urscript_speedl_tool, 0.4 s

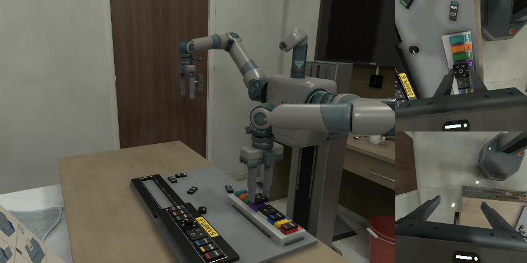R -57 290 1709, 0 100 0, 40 0 -92, 128. L 196 467 869, 0 100 0, 90 0 44, 44. Base. Camera 545, 0 28 96, 100 -1 0

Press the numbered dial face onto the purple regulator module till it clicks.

speedl(in_tool([0.000, 0.000, 0.000, 0.00, 0.00, 0.00]), a=5) # right
rq_move(0) # right
speedl(in_tool([-0.001, -0.001, 0.025, 0.00, 0.00, 0.00]), a=5) # left
rq_move(193) # left
set_base([0.000, 0.000, 0.000])
